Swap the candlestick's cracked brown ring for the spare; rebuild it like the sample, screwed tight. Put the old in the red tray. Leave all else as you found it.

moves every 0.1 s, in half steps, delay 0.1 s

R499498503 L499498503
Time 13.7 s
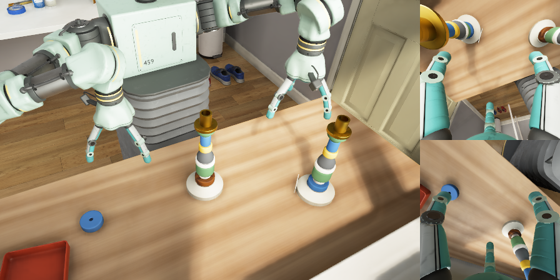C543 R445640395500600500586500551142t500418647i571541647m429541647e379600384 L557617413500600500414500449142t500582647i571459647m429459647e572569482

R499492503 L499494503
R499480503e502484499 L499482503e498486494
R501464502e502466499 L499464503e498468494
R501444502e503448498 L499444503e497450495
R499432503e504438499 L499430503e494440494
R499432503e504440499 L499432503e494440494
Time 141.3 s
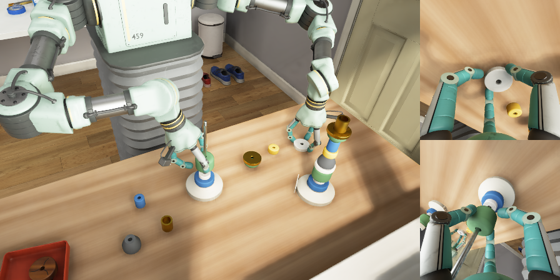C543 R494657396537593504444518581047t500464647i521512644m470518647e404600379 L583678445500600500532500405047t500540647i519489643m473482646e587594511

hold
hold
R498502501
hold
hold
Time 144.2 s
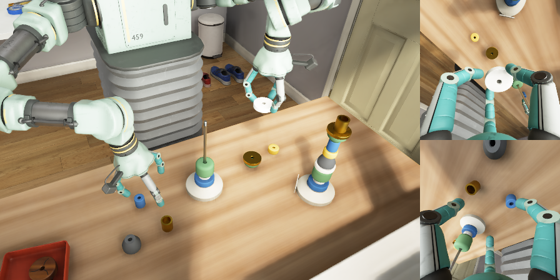C543 R462657372520598503442510581102t500441647i551530647m448530646e381591379 L537617419500600500532500405047t500540647i519489643m472483646e577564477

R440540389496500529500 L374464437
R449534402497500524500 L372484434
R460526421496500519500 L373496436
R474516450 L387504443
R486506476 L408506456
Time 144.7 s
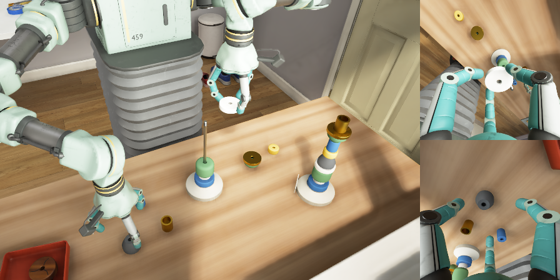C543 R451665351503600501441501580102t500441647i551530647m448530646e386589378 L514610407500600501532500405047t500540647i519489643m472483646e562559456

L442504474
hold
hold
hold
L501498502498500501500
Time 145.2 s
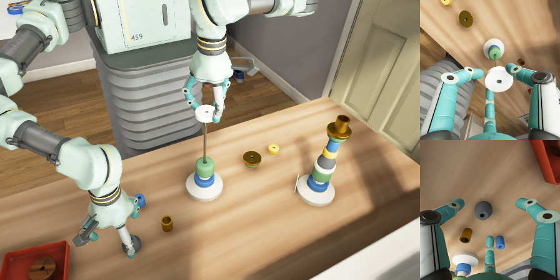C543 R449666347500600500441500580102t500441647i551530647m448530646e387589378 L502611400500600500532500405047t500540647i519489643m472483646e553560448

hold
hold
hold
L503498505
hold
R502496503 L506498506
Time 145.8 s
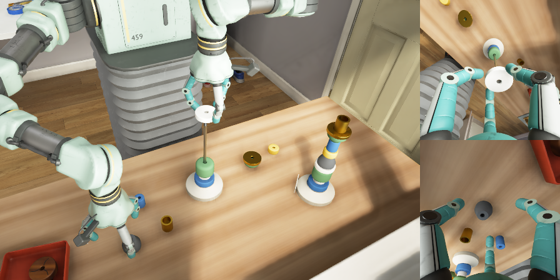C543 R449666347500600500441500580102t500441647i551530647m448530646e387589378 L502611400500600500532500405047t500540647i519489643m472483646e553560448

hold
hold
hold
R501496504
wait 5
R502512503501500502500t500507500i495497500m506497500 L497504502
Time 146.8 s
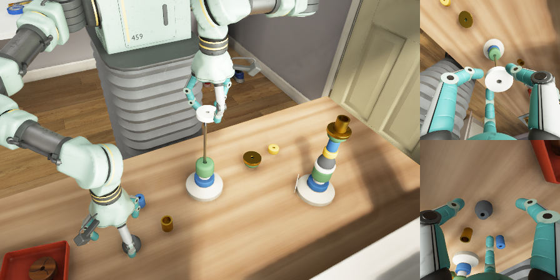C543 R450666348500600500441500580102t500441647i551530647m448530646e387589377 L502611400500600500532500405047t500540647i519489643m472483646e554560448

R502528503t500512500i490494500m511494500 L493510500
R503548505m511494500 L493516500
R502558506t500506500i490494500m511494500 L496518501
R501554504t500503500i490494500m510494500 L499522503
R501544504t500510500i490494500m510494500 L501526504
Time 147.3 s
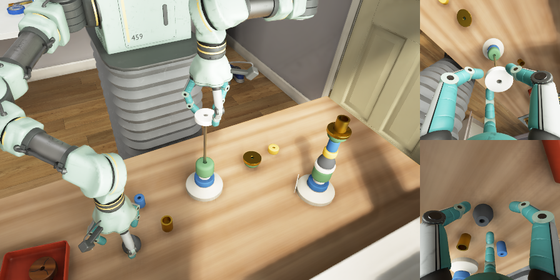C543 R450673348500600501440499580075t500453647i539523647m462522647e389593378 L501614400500600500532500405047t500540647i519489643m472483646e553561447

R499526503t500512500i489494500m510494500 L501534504498500501500
Rt500512500i494496500m506497500 L501544504495500503500
Rt500506500i495497500m504498500 L502556506486500512500
Ri496497500m503498500 L504564507477500520500e550594532
R502500503t500503499i495497499m505497499 L504568507468500528500
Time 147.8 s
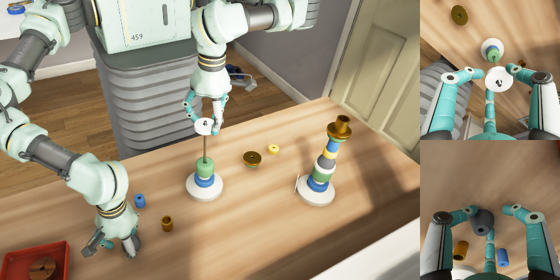C543 R450678348500600500441500580051t500466647i529517647m472517647e390596378 L501622400497600496532497405047t500540647i519489643m472483646e555567448

Rt500507498i492496497m509494497 L504568507466500532500
Rt500508497i491495496m509493496 L504568507465500531500
Rt500509497i492496497m509491496 L504570507470500527500
Rt500509498i496497499m508491497 L502578506479500519500
L501584504
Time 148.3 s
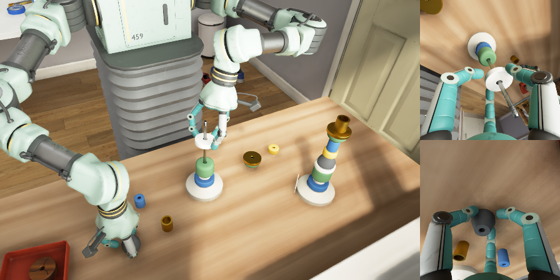C543 R450678348500600500441500580040t500468646i518511643m475517646e390596378 L501636400479595475534484407047t500540647i519489643m472483646e566589458

Rm507490497 L499584503
L499576503
L499560503
L499542503
hold
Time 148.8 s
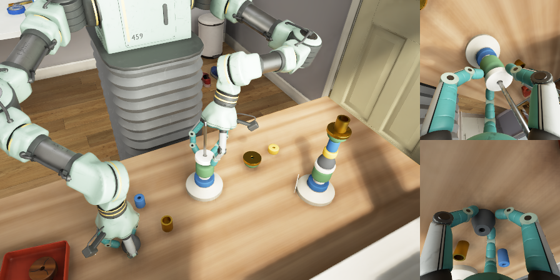C543 R450678348500600500440500580039t500468647i517510643m475517646e390596378 L501652400476593473534482408047t500540647i519489643m472483646e567603464

hold
Rm506489497 L499502503
hold
hold
hold
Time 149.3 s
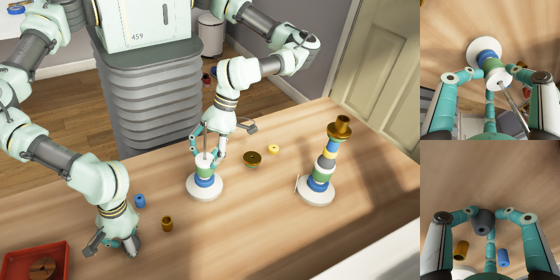C543 R450678348500600500440500580039t500468647i517510643m475517646e390596378 L501653400476593472534482408047t500540647i519489643m472483646e567603464

R499474503 L501498502t500494498m505507498
R499446503 L501498502500502500500t500498500m501503500
R503406505 Lt500501500i501500500m499500500
R509376511 Lt500502500i502499500m498499500
R521360524 Lt500503500i503498500m497499500
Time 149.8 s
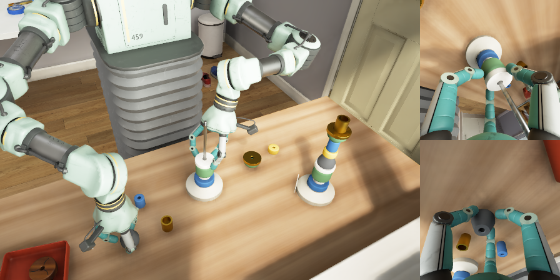C543 R450670348500600500440500580039t500468647i517510643m474517646e389593378 L501653400475593473534482408049t500541647i519489643m470482646e567603464

R534358537 L501494504t500504500i504497501m497498500
R546362551 L510480515t500506500i514492502m493496500
R554366560 L524464529t500502500i515492503
R560368565 L545446554500498500500t500498500i512493502
R562370567m506488497 L564440575i507496501
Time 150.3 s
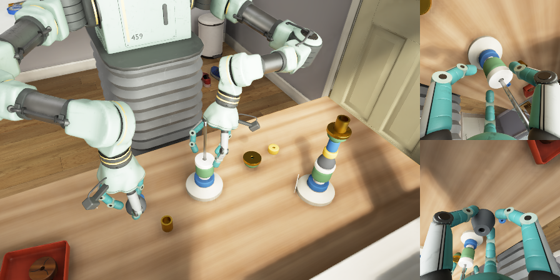C543 R459641357500600500441500580039t500468647i517510643m474517646e391575377 L504649404475593473534482408070t500546647i534480646m463478646e570601467

R563372569 L584452586502498496500
R561374570 L595478588506500494500
R565378572 L602508577512500489500
R571388578 L603532564517500486500
R579412587 L602548555519500482500
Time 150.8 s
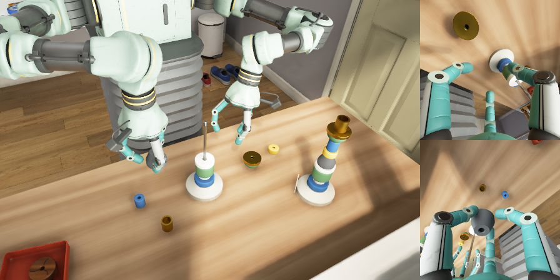C543 R470619369500600500441500580040t500468647i517510643m473516647e399563377 L520645418479595475534484407071t500544647i537478646m463478646e579596482

R590440599 L603556549521500481500
R597470606 L602558548521500481500
R598490608 L603560547521500481500
R589500597 L602560548521500481500
R572504579 L598560545521500481500
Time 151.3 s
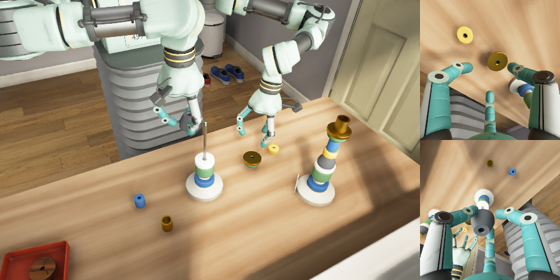C543 R490611390499600500441499580040t500468647i517510643m473516647e420556381 L543658429491599490532494406071t500544647i537478646m463478646e584594494

R546504551 L586552539518500483500
L569542531514500486500
L543526522
R498498504 L521512513506500494500
L506502506
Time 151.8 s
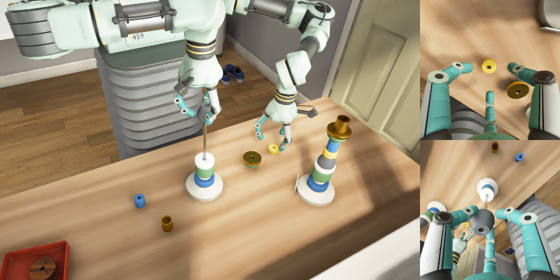C543 R496611396499600500441500580040t500468647i517510643m473516647e427557383 L556666435499600500532500405071t500544647i537478646m463478646e585594498

hold
hold
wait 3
R494498499 L494496499
L493496497
R494498499
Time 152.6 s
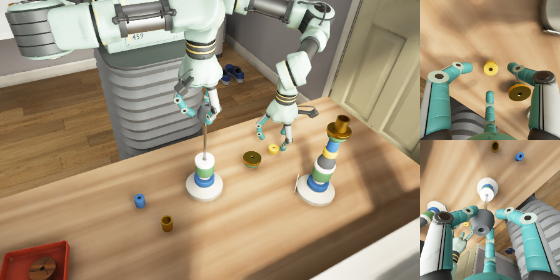C543 R496611396500600500441499580040t500468647i517510643m473516647e427557383 L556666435500600500532500405071t500544647i537478646m463478646e585594498

hold
hold
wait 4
R494502502 L497510502t500491500i493504500m507504500
R491508501499500498500 L497524502t500488500i490506500m510506500
R491514501 L496542505t500487500i490506500m510506500
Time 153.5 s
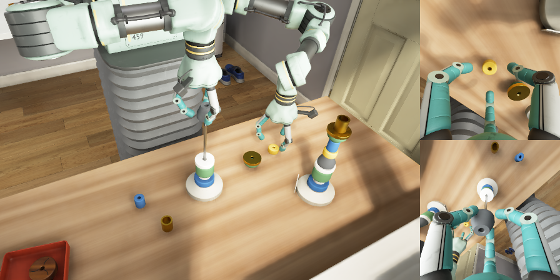C543 R495612396500600500441500580040t500468647i517510643m473516647e426557382 L556667434500600500532500405063t500539647i534480646m466480647e585595497

R493516500 L498550504t500487500i490506500m510506500
R496518501 L498550504t500487500i490506500m510506500
R497522502 L497540502t500494500i490506500m510506500
R497530502 L497524502t500495500i496502500m504503500
R497540502m508489496 Lt500498499m501501499
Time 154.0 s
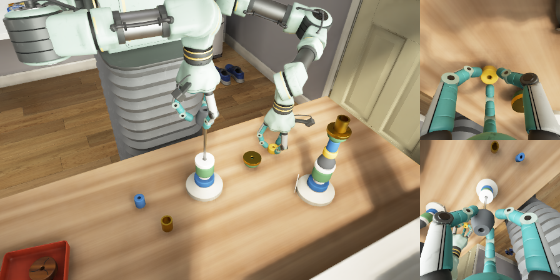C543 R495615396500600500440500580040t500468647i517510643m473516647e425559382 L556675435500600500532500405032t500522647i521488647m479488647e584599497

R496548501501500497500 Lt500493497i495503497m505503497
R496552501500500493500 Lt500491496i490506495m510506495
R494552499502500482500
R493550500503500469500 Lt500492497m510506496
R490550499504500459500 L497498499
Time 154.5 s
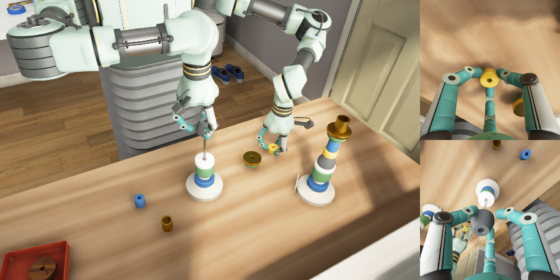C543 R495624396503600500440502580040t500468647i517510643m473516647e424566380 L556677435500600500532500405030t500521646i521488646m479488646e584600497

R490550499503500455500
R491550501505502453500
R493552500504502456500
R493560500503500469500
R496568501502500482500
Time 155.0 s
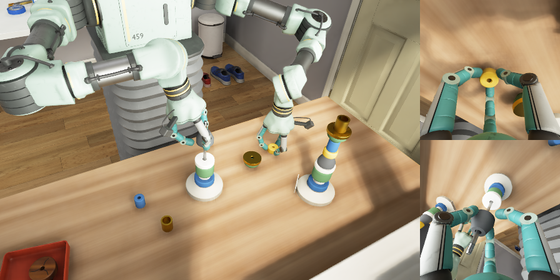C543 R495634396531595503443516581040t500468647i517510643m473516647e408583376 L555677435500600500532500405030t500521646i521488646m479488646e584600497

R496570501
R498564501
R498550501m509490496
R497534499
R496520501
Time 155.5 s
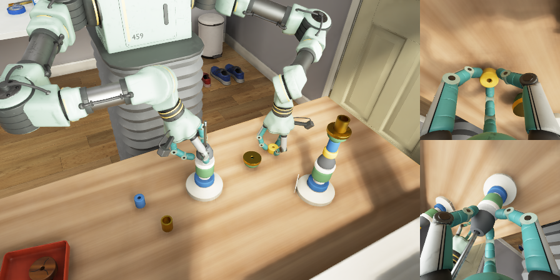C543 R495648396538592504444519581040t500468647i517510643m473516647e403596378 L555677435500600500532500405030t500521646i521488646m479488646e584600497

hold
hold
hold
hold
R498498501500502500500t500506498m507492497 L498476501
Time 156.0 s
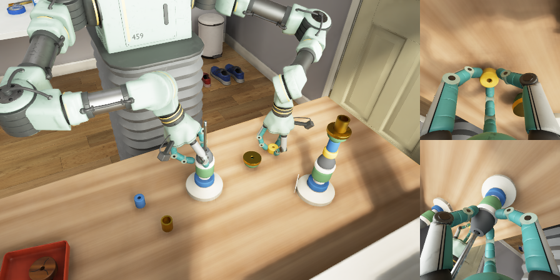C543 R494650396538592504444519581040t500468647i517510643m473516647e403597378 L556677435500600500532500405030t500521646i521488646m479488646e584600497

Rt500502499m503497499 L497452502
Rt500499500i501500500m499500500 L494416499
Rt500498500i502501500m498501500 L489390495
Rt500497500i503502500m497501500 L477374487
R494494502t500496500i504503500m497502500 L461370478
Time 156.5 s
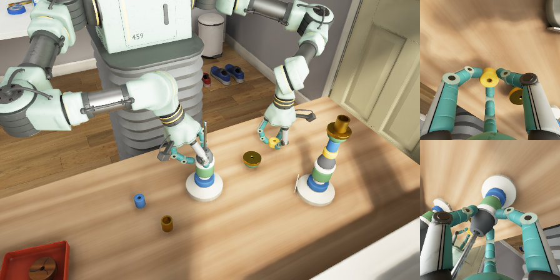C543 R494650396538592504445519581044t500466647i518510643m471518647e403597378 L555665434500600500532500405030t500521647i521488646m479488646e585593497

R481482501t500494500i513508502m494503500 L446372469i491507496
R463466498t500496500i513508503m496502500 L436378461
R436448494i511506503 L429380458
R411440492500498500500i506503501 L427382455
R392454486499498503500i503502500 L425384456
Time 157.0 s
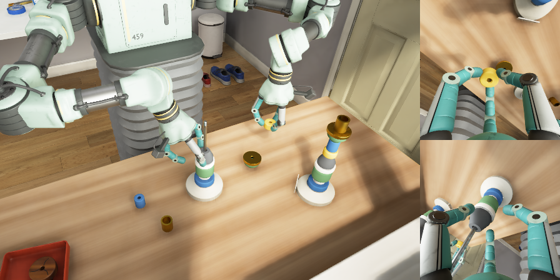C543 R490646395538592504445519581062t500460647i531518646m466520647e399594377 L546644428500600500532500405030t500521647i521488646m480488646e583583488

R383480479498498508500 L425384456
R393518473498500518500 L427384455
R409548464497500528500 L426386453
R427572460497500536500 L421394450
R437582456497500538500 L413408445
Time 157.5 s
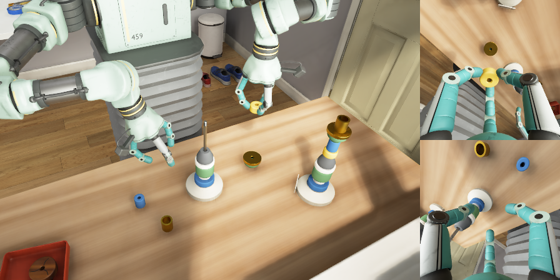C543 R470644391532595503444516581064t500460647i534520646m466520647e382590379 L532621419500600500532500405030t500521647i521488646m480488646e576570473

R438586455497500538500 L401434438
R441586458496500537500 L392458432
R447576463495500532500 L386482430
R458562470496500527500 L386496430
R473538482 L400504440
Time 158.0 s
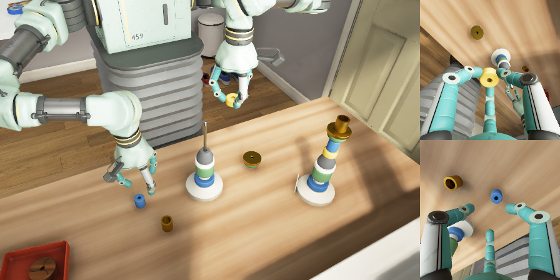C543 R457662381506600501441503581064t500460647i534520646m466520647e384592378 L511609405500600501532500405030t500521647i521488646m480488646e558561452

L420506452
L450502471
R499500503 L474500486
hold
hold
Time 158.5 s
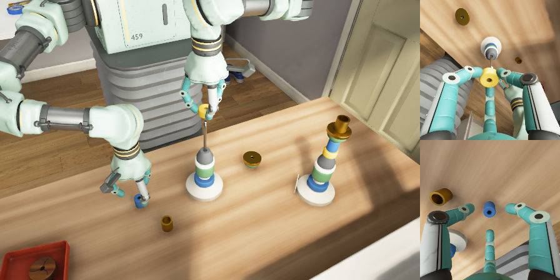C543 R454666379500600500441500581064t500460647i534520646m466520647e385592378 L498610397500600500532500405030t500521647i521488646m480488646e549561444

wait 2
Li490506496
hold
R502496503 L503498505
R505496504 L504498507
hold
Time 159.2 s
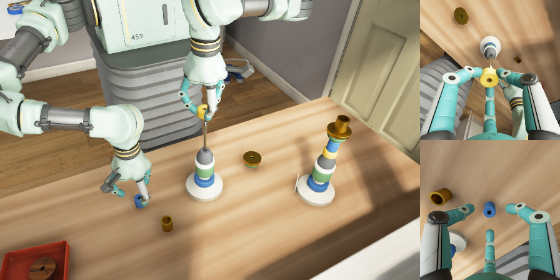C543 R454666379500600500441501581064t500460647i534520646m466520647e385592378 L498610397500600500532500405030t500521647i521488646m480488646e549561444

hold
hold
hold
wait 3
R501518504501500502500t500509500i493496501m508495500 L502504499
R499536506t500512500i490494501m511494500 L504512495
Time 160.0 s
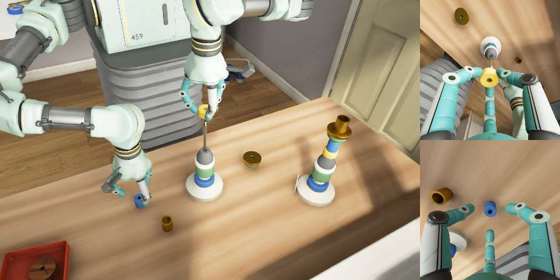C543 R454666379500600500441501581064t500460647i534520646m466520647e385592378 L499610397500600500532500405030t500521647i521488646m480488646e549561445

R499550506t500512500i490494500m511494500 L503518493
R501550504t500512500i489493500m511493500 L502520496
R501534504t500512500i489493500m511493500 L500520500
R501518504t500504499i496498499m503498499 L499522503
Rt500505498i493496497m507496497 L501530504
